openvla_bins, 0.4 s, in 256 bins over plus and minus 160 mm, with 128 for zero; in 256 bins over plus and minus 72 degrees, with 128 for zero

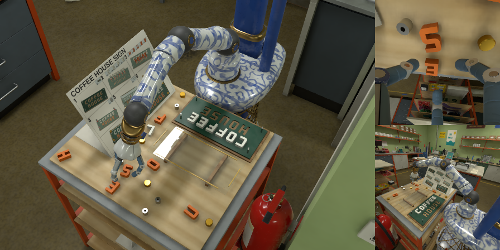R -226 162 1310, -26 78 57, 53 61 -59, 65, tips 0 -41 147, 35 20 147, -35 20 147. Base. Camera 1209, 1 -62 -79

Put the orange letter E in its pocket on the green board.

102 156 115 119 134 128 116 128 128 128 128 128 128 128 128 128 128 128 128
